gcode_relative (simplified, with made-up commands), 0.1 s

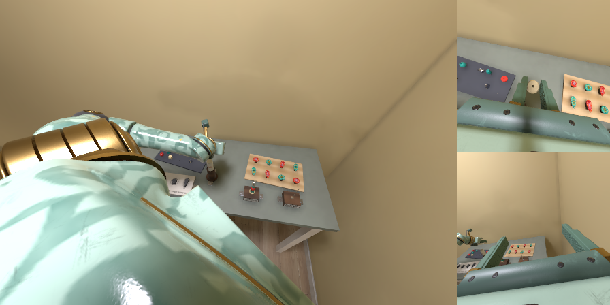R 355 -279 444, 75 66 -7, 66 -75 1, 110. L 357 426 183, 59 40 -70, 56 -83 -1, 25. Base. Head 45 50. Camera 73 55 685, 45 46 -77, 71 -70 0

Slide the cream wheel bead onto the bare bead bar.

T2 G91 G1 X8.4 Y-23.5 Z-0.1 A0.0 B-0.1 C-2.8 S0.0
